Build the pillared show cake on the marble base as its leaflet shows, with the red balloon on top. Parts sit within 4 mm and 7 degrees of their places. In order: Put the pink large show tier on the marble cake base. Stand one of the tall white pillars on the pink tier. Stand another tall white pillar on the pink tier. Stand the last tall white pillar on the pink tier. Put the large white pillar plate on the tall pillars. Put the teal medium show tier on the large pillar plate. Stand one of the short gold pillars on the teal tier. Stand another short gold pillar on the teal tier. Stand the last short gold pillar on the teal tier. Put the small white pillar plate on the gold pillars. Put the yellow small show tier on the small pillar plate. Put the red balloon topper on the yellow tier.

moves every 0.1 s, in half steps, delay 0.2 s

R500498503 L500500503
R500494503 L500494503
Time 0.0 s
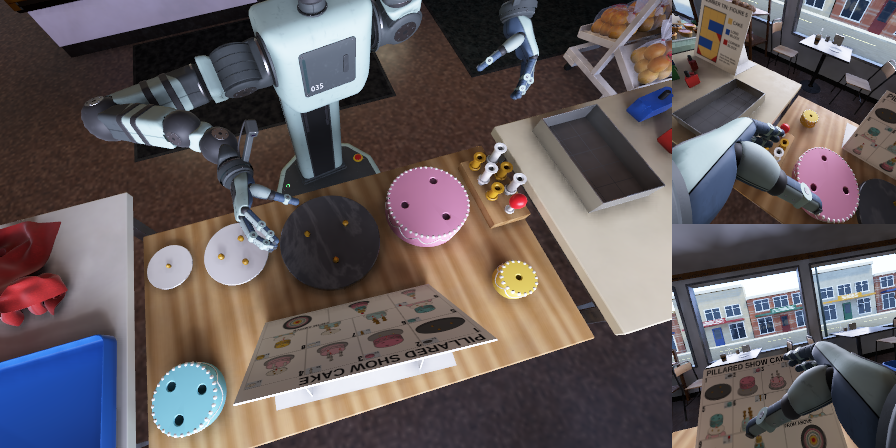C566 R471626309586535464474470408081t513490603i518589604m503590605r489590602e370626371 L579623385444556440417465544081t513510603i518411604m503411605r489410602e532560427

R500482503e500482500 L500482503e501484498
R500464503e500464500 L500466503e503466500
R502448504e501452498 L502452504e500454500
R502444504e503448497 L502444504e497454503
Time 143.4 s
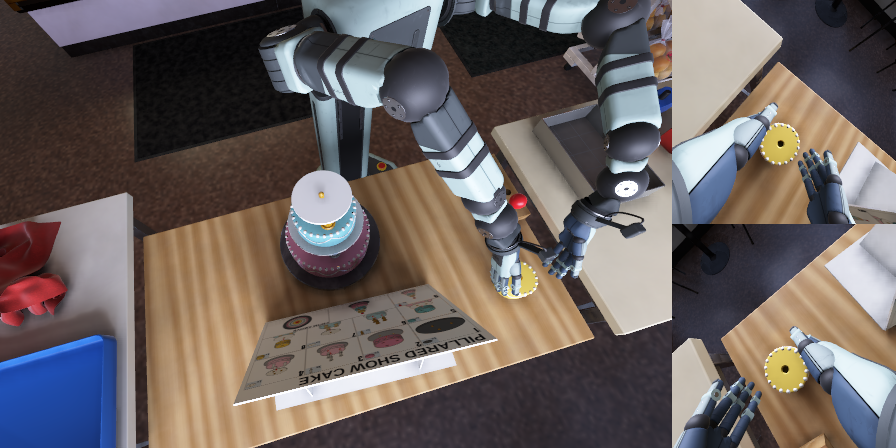C566 R598674300590543507464581454025t547587562i523620581m504629586r485622582e522581337 L599667297420543458445419520025t546413562i522379581m504371586r486381585e617598389

R510518506 L487540500
R518508507e507524498 L480522496
R519500508e504520495 L473506495
R518498507e503518497 L471500494
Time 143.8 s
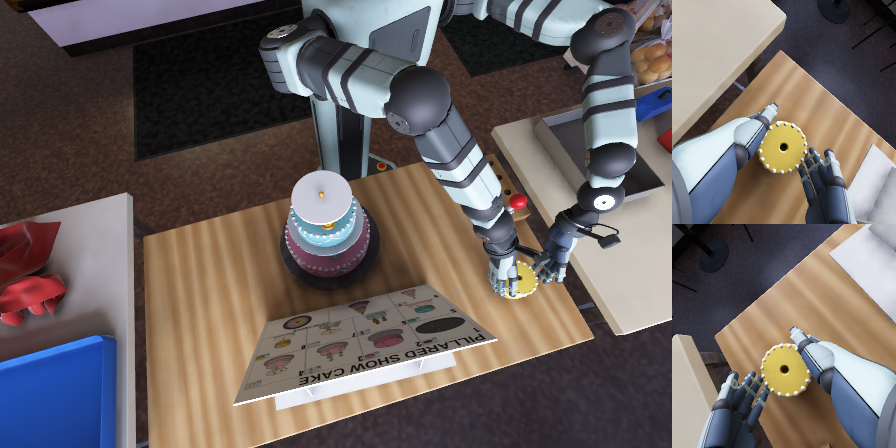C566 R600679300590543507464581454025t547587562i523620581m504629586r485622582e524586336 L598676297420543458445419520025t546413562i522379581m504371586r486381585e616603388

Rm499499501r500498502 L477498496r499499498
R509498508m499497503r500496504 L484498497499502502500
R508498506m499497504 Lr500503503
Rr500495507 Lr500504503
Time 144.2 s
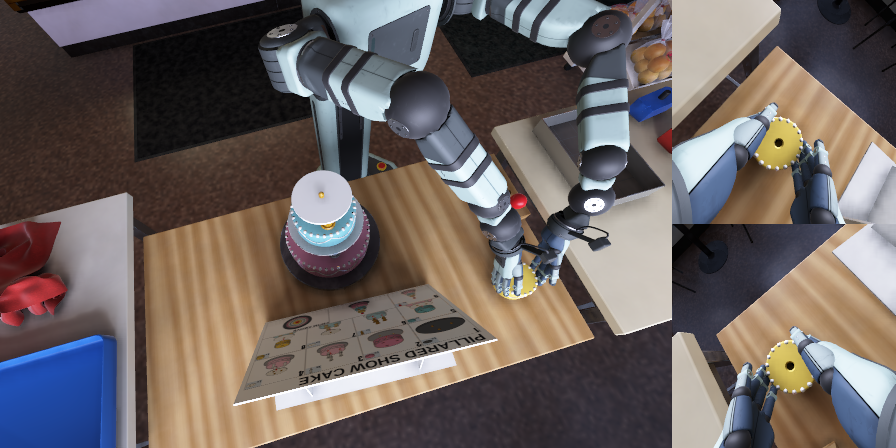C566 R602679301589545506463580454027t547587562i523621581m504632582r485625577e524588336 L595676296421545457444420519026t546413562i522379581m504370584r485376580e614603386

Rr500494507 L487498500m500502503r500504503
R505494507m499495506r500493508 L487494500m500503503r500504503
R506474505m498495506r500494507 L486476498m500502502r500504503
R508452506m498494507r500493509 L486454498r500505503
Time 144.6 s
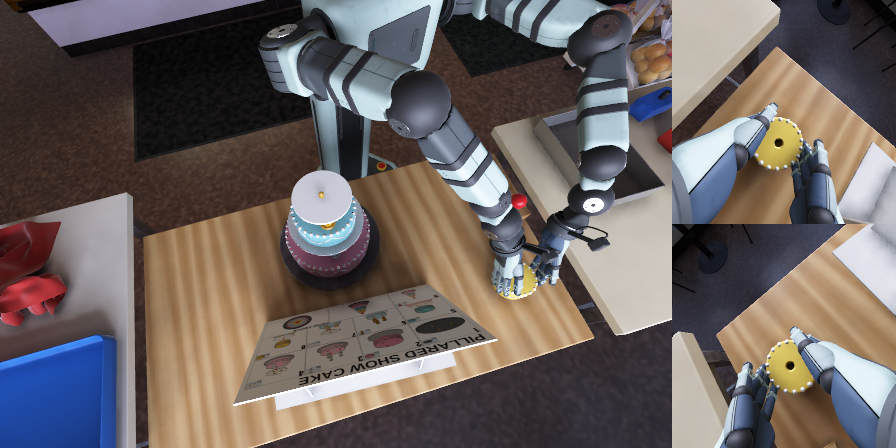C566 R602679301589545506462580453027t547587562i523621581m504632582r485625577e524588336 L595676296422545457443420519026t546413562i522379581m504369584r485377580e614603386

R502436510m499493508r501492509 L479438500m500503503
R493432515r501493509 L472432505m500504505r500504502
R476426519m499493508r501492509 L455426510m500504505r500503502
R459418523r502493508 L439420514i500501500r500504504
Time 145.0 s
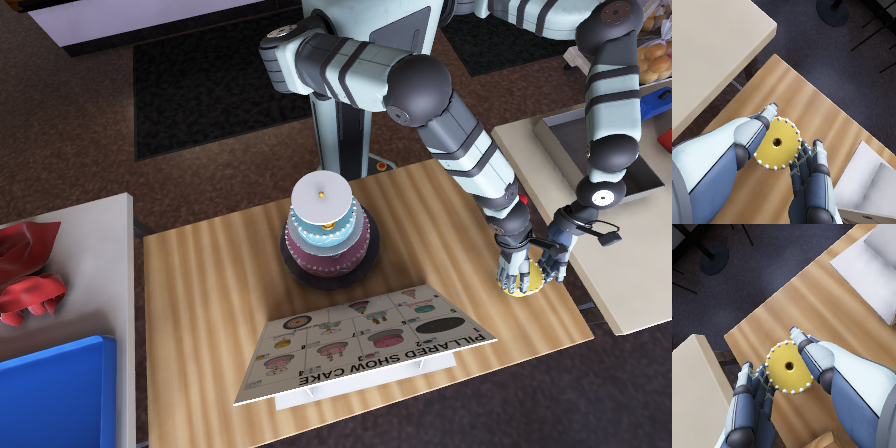C566 R602671301589545506462580454026t547587562i523621581m503630584r484624579e523582337 L594668296422545457443420519027t546413562i522379581m503369582r485376577e615598388

R447410526m500493507r502494507 L425412518m501506507r500505506
R440404528 L417406521
R436400530e431418526 L415402523m500507508r500506507
R437400531m501493508r503494506e427422530 L415402523r499506508
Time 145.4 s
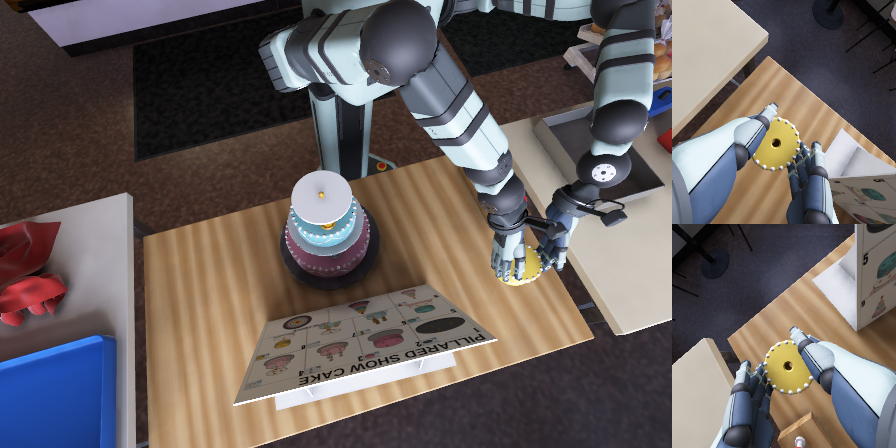C566 R592655305589546505462580454026t547587562i523621581m503630585r484623580e514566340 L584652299422545457443420519026t546413562i523380582m504368582r485375576e616588391

R437400531r503493507e422430534 L415402523m500507508
R439402529r503494506e418438536 L415404523m500508508r499507508
R439404529r503492508e414446540 L415406523i500499497m500508509r499507509
R440402531501496493500r503491508e411454543 L415404523i500499497m500508509
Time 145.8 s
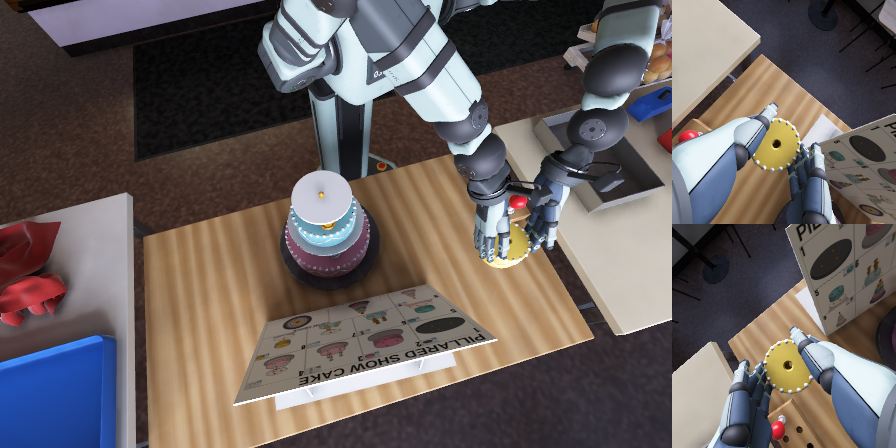C566 R575633310589546505461580454026t547587562i523621581m504630584r485623580e495545350 L568630305422546457443420519025t546413562i523381583m504370584r485376577e612573395

R439402532e410462548 L415404523i500499496r500507509
R440404531 L417404521i500498496m500509509
R453420528m499492508r503491508e419484528 L429420519
R469440521502496494500r503490509e418504492 L443438515i500500501m499509509r499509510
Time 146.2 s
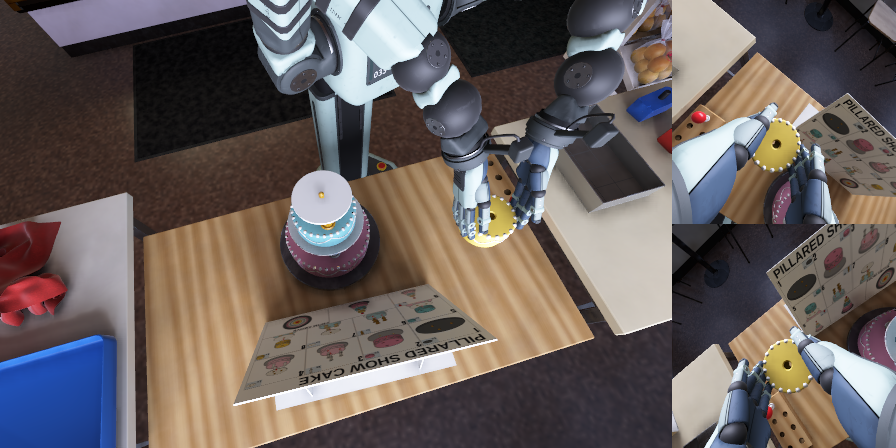C566 R562616314589546505462580454026t547587562i523621581m504630584r485622581e481538358 L555613309422546457443420519025t547413562i523380582m504370584r485375578e607565396

R488464514e442512475 L462464508r499509510
Rm499491509r503491509 Li500501501m499509509r499510511
hold
Rm499491509 Lm499509509r499511512
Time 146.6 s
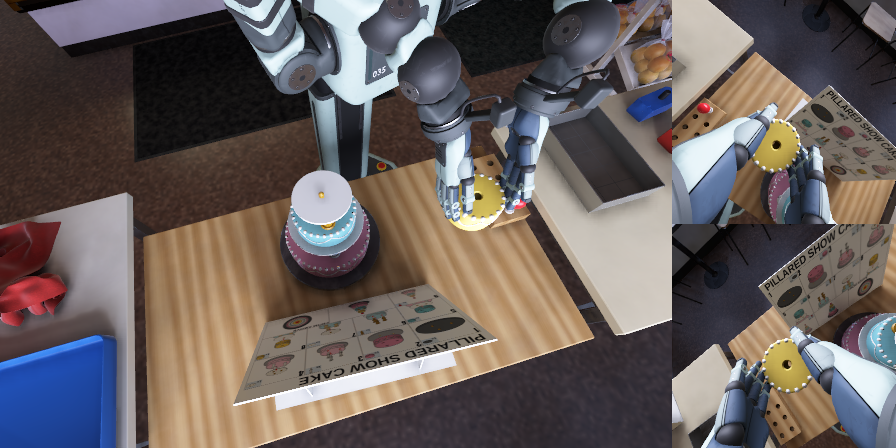C566 R554606317589546506461580454026t547587562i523621581m504630585r485621581e465536361 L547603311422547457442421518025t547413562i523380582m504371585r485376578e600558398

Rr503490510
Rm499490509 Li500500501m499509509r500512513 B499499500
Rr503491510 Lr500513513 B494496500
Rm498490510 Li500500501m499509509r500513514 B485490500
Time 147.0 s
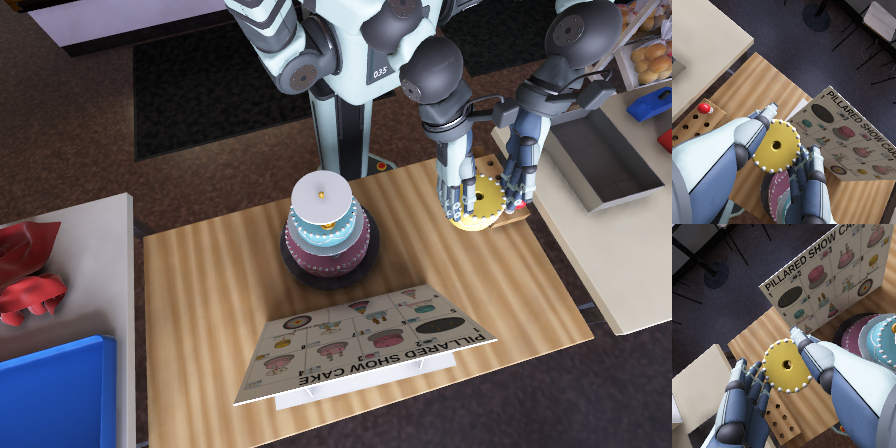C566 R555606317589546506461580454026t547587562i523621581m504629585r485622581e465536361 L548603312422546457442420519025t546413562i523380581m504371585r485376579e601558398

Lm499509509r500514514 B475482500
B465475500
Li500500499r500515514 B457470500
Lm499507507r500514513 B452467500
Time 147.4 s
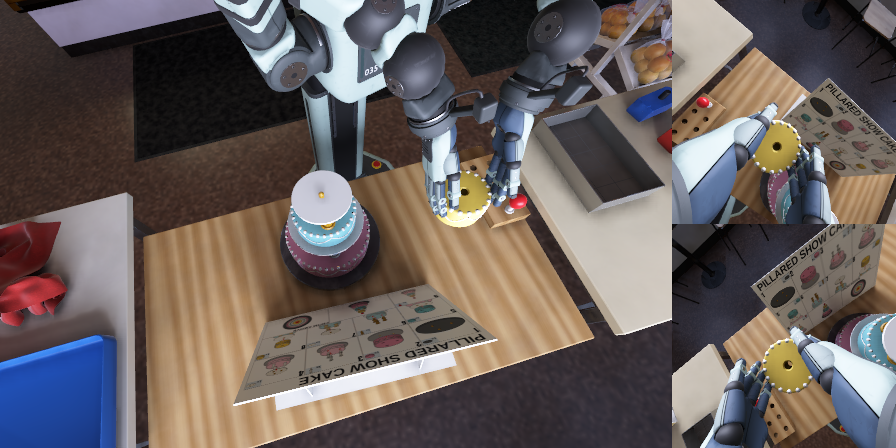C566 R545607321588547506461580454026t547587562i523621581m504630584r485623581e454536366 L539603316422546458442420518024t547413562i523380582m504372587r485377581e590557403

Rm498489511 Li500500499r500514512 B447463500
Rm498489512 Lr501513511 B445462500
Rm498488512 Lm499506506 B444461500
B446462500
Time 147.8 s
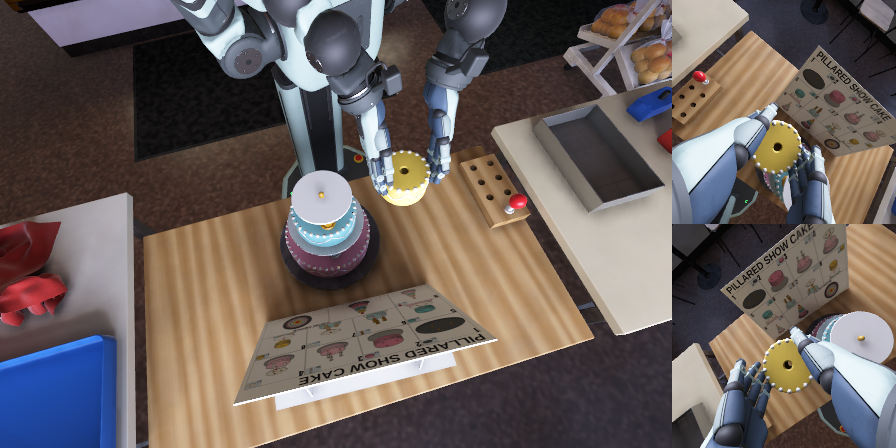C566 R523606331588546506461580454026t547587562i523621581m504630584r485623581e437536374 L517603326423547457442421519024t547413562i523380581m504373587r485378581e573557410

Rr503490510 Lm499506506r500513512 B448463500
Lm499506506 B452466500
Lm499505505r500514513 B458471500
Rr504490510 B466476499
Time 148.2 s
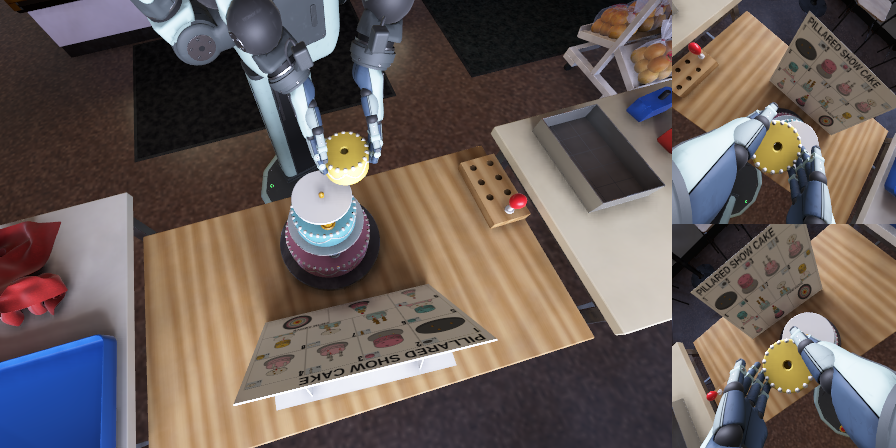C566 R495606343588546506461580454026t547587562i523621581m504629585r485622582e406536388 L489603338423547457442421518024t546413562i523380581m504372587r485378581e542558424

B475483500
Rm499488511 B484489500
Rr504491509
Lm499505505r501515514
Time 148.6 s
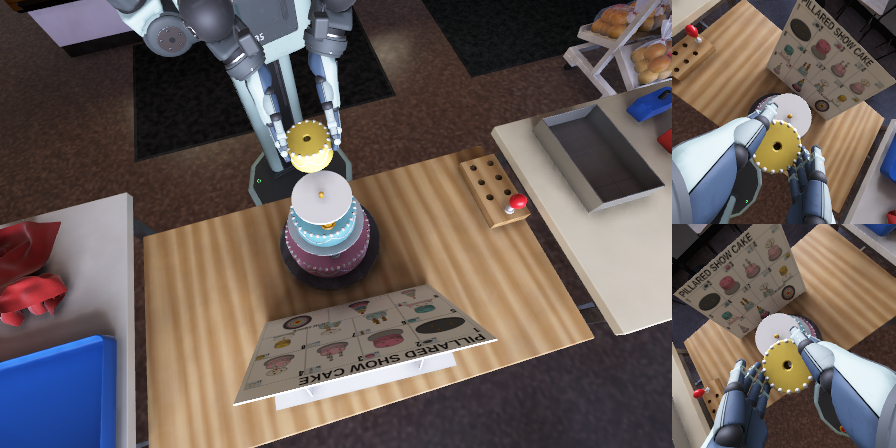C566 R483606349589546505461580454026t547587562i523621581m504629585r485622582e396536392 L476603344423547458442421518025t547413562i523380581m504372586r485377580e531558429

Rm498488511
hold
Lr501516515
hold
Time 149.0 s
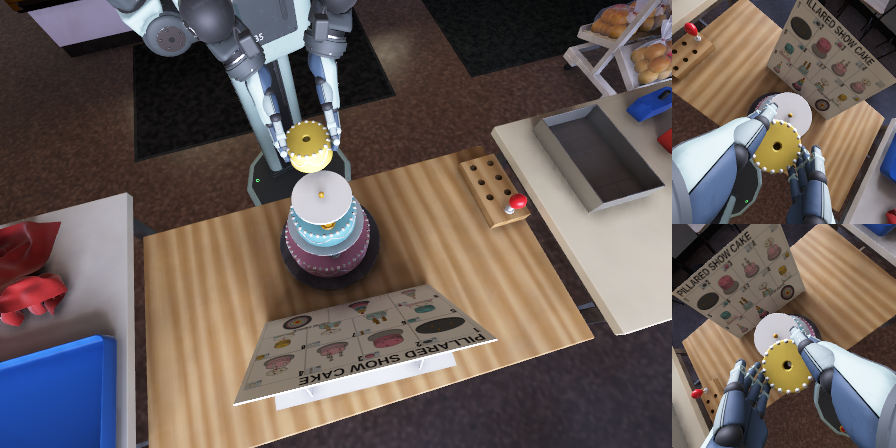C566 R484607348588547506461580454025t547587562i523621581m504629585r485622582e394536393 L477603343422547458442420518025t547413562i523380581m504372586r485377580e529558430

Rr504491508 Lr501517516
hold
Lm499504505
hold
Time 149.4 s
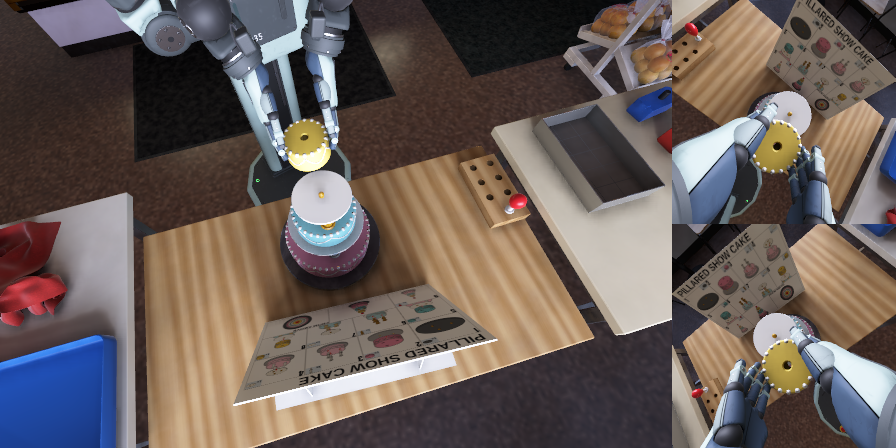C566 R483606349588546505461580454025t547587562i523621581m504629585r485622582e393536394 L476603344423547458442421518025t547413562i523380581m504372586r485377581e529558430

R499498504500500500500r503491509 L499498504500500500500
L499498504m499504504r501518516
R508500491m497489510r503492508 L499500489r501517514
R519504469m497492507r503494505 L504504464m500498497
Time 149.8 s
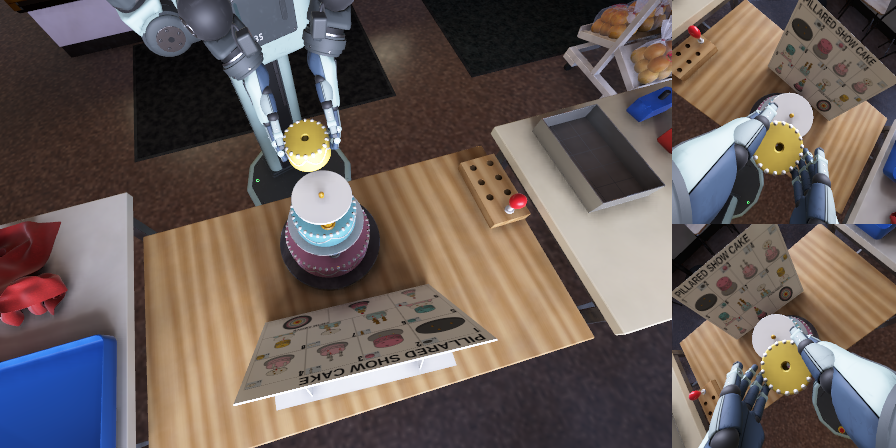C566 R482607348587549504458578454024t547587562i523621581m504625589r486618585e394536395 L477603344424549458440422517023t547413562i523380581m503375590r485381586e528557430

R526508451m497493507 L509508445m501496496
R528508442r503495504 L510512438r501514511
R525508445m497493506 L508510441m501498498r501513510
R524506452m497494505r502495504 L508506447
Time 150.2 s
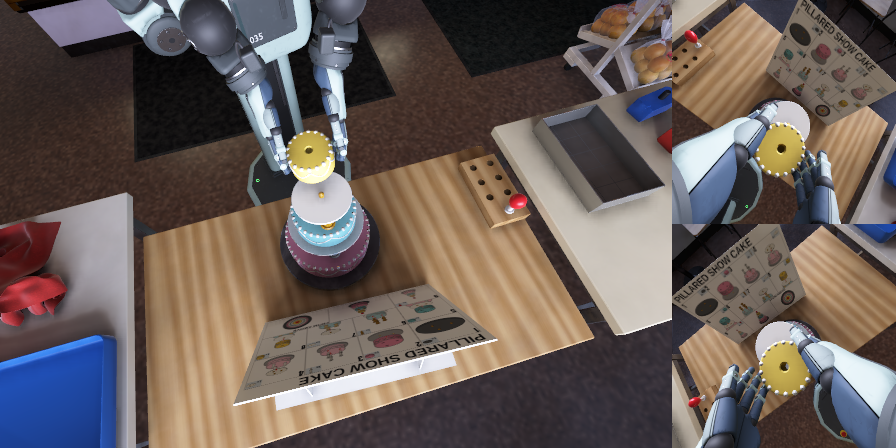C566 R484608341587549505459579454024t547587562i523621581m504626589r486618585e397537390 L480605336424549458440422517025t546413562i523380581m503372587r485382586e525558427

R520502470r502496504 L502504463r501512509
Lr501510508
R509496502m498495505r502496504 Lr500509507
Rm498495505r502497504 L492496504
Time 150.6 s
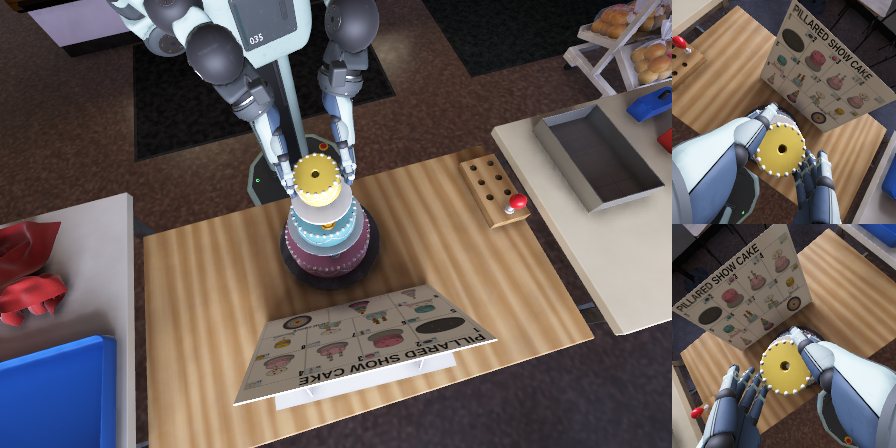C566 R487610331587548505459579454024t547587562i523621581m503627588r485619584e402541383 L483607326424549458440422517025t547413562i523380581m504371586r486383587e519562419

Rr502497503 Lr500508506
Rm498495504r502498502 Lr501507505
Rm498496504 Lr501506505
Lr500504503
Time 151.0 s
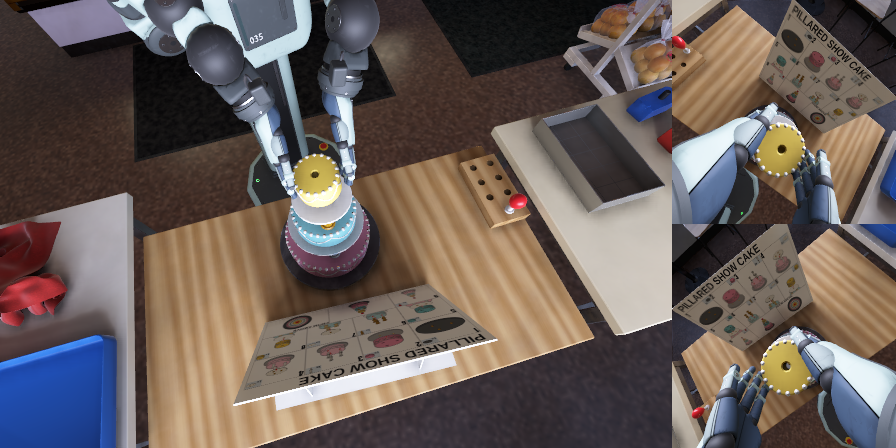C566 R487610331588548505459579454025t547587562i523621581m503627587r485620583e403541383 L483606326423548458441422518025t547413562i523380581m504371586r485382586e519562419

Rr502498502 Lr500503503
Rr502498502
Rm498496504 Lr500504504
hold
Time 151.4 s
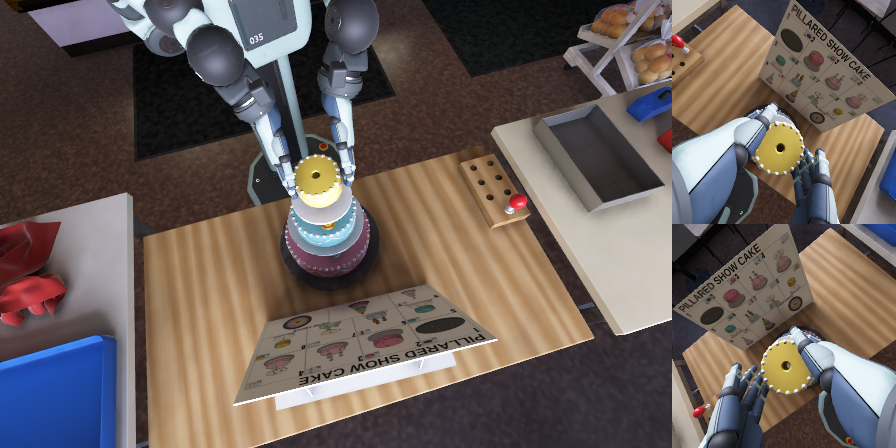C566 R488610331588547505460579454025t547587562i523621581m503628587r485620583e402541383 L483606326423548458441421518025t546413562i523380581m504371586r485380583e519562419

R506506505496500499500m499497503 L497508503496500505500r501504505
R509518508490500502500 L500520506489500507500
R511528509491498505500r502499502 L503526505488500508500r501505505
R509528508m499498503 L503526505r500504504
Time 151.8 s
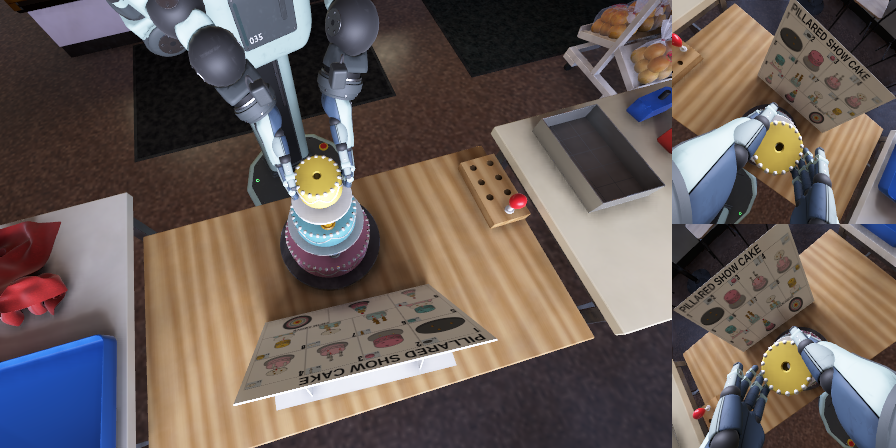C566 R488611331588548504459578453025t547587562i523621581m503628587r486621583e403541383 L482608326423547457442421519025t547413562i523380581m504371586r485379582e520562420

R505522504498500499500r501499502 L497520503r500504504
R500514503m499497503r501499501 L493514502
R499508504m500494506 L493508502
Rm500498502r500499501
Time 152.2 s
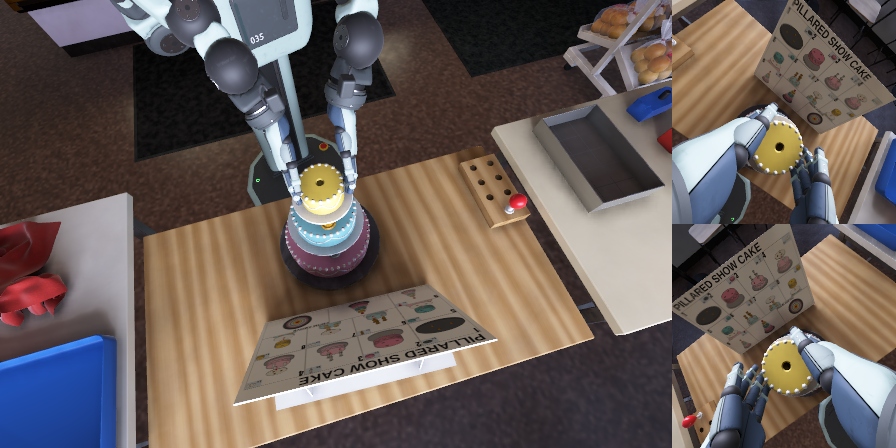C566 R489617331586550502458575450025t547587562i523621581m503629586r486622582e406541383 L484613327422543455444420522025t546413562i523380581m504371586r485379582e526566420

hold
Rm499500499
Rm499500498r499501498
R503498505m498500498r498501498 L493498502
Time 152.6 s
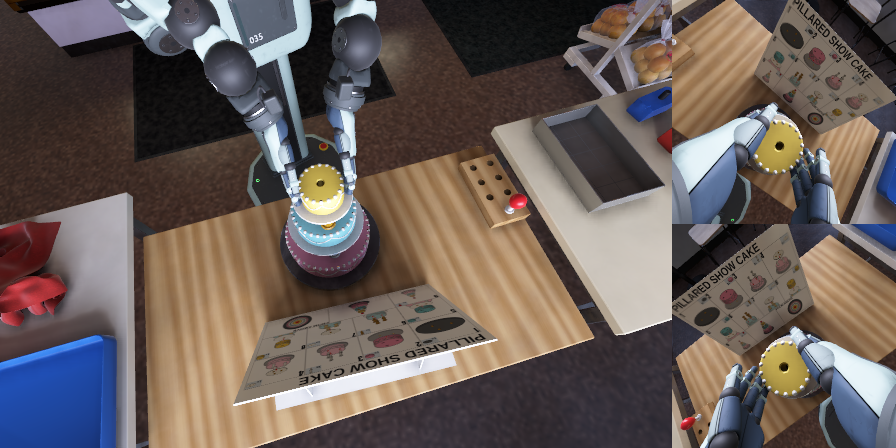C566 R488617331586550502457575450024t547587562i523621581m504627589r487620585e407541382 L483613327422543455443421522025t547413562i523380581m504371586r486378582e526566420

R499498504m498500498r498501498 L490496502
R499498504m498500497r498502497 L489496501
Rm499500497
Rm500500497r499502496
Rm500501498r499501496 Lr499505505
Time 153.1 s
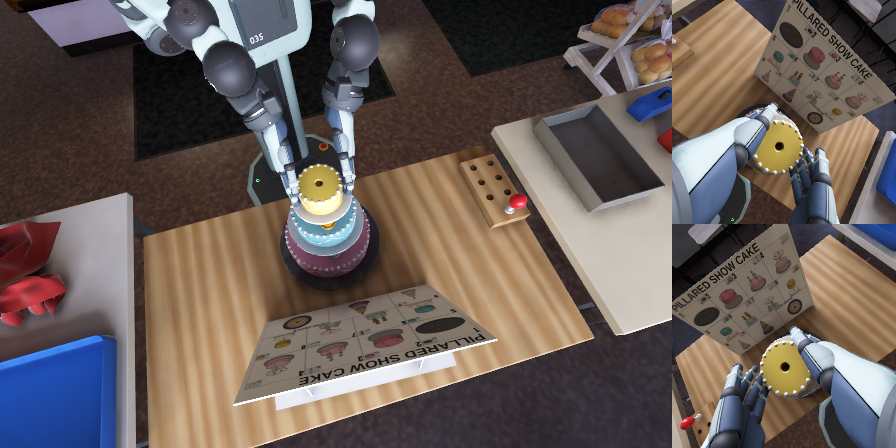C566 R488617331586550502457575450025t547587562i523621581m503627587r485620584e406541382 L483613326422543455443421522025t547413562i523380581m504371586r486378582e526566420

Rm500503496
Rm501499501r499501497 Lr499504504
Rr500501497
Rm501498504r500499499 Lr500503503
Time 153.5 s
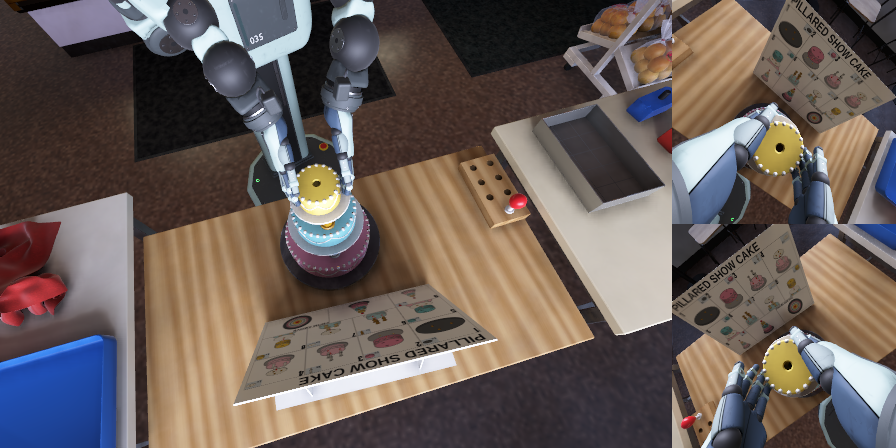C566 R488617331587550502458576450026t547587562i523621581m503630582r484623578e406541382 L482613326422543455444420522025t547413562i523380581m504371586r485380583e526566420

R502498501m501498504r501498503 L499498502r500502502
R503498500 L501498498
Rm500497504 Lr501502502
Rm500497504r500499503
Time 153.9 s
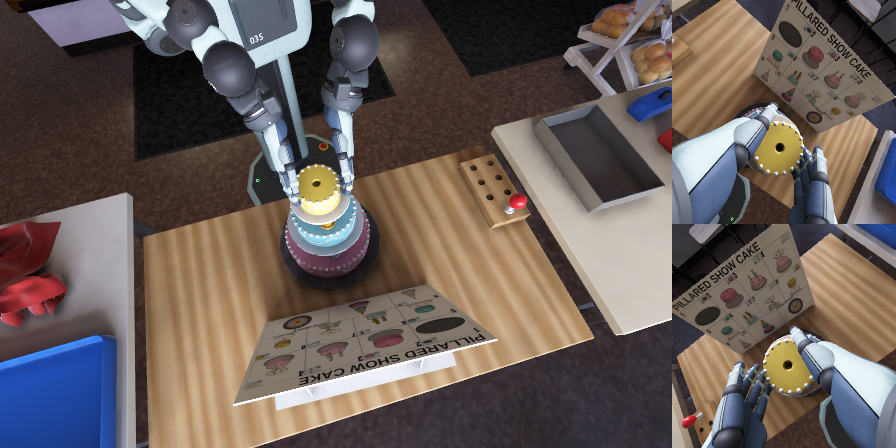C566 R488617331587550502458576450026t547587562i523621581m504630583r485623579e406541382 L482613326422543455444420522025t546413562i523380581m504371586r484379583e526566420

Rm500498503
Rm500497504
Rm499496504r501498503
hold
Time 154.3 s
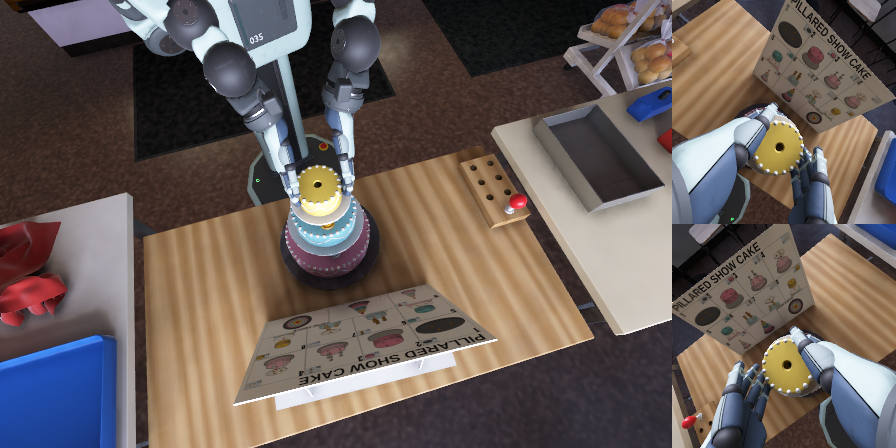C566 R488617331587550502458576450026t547587562i523621581m504630584r485623580e406541382 L482613326422543455444420522025t546413562i523380581m504371586r485379582e526566420

Lr501502503
Rm499496504
R503498503m499496505
R502498501 L500500503
R499498502r500498502 L503500503
